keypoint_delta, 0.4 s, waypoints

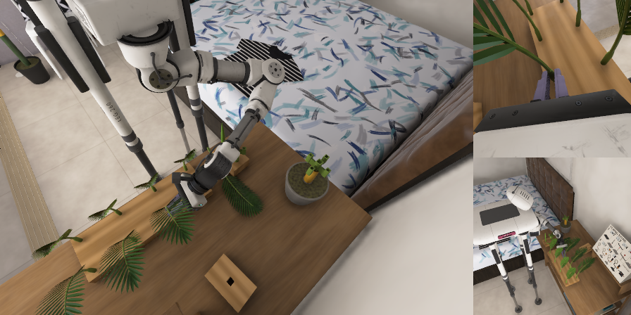R -200 689 222, -69 59 -42, -52 0 86, 11. Base. Camera 754, 1 85 52, 100 -2 0

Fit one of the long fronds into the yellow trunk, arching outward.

R607398535487514541505514525 B500500500
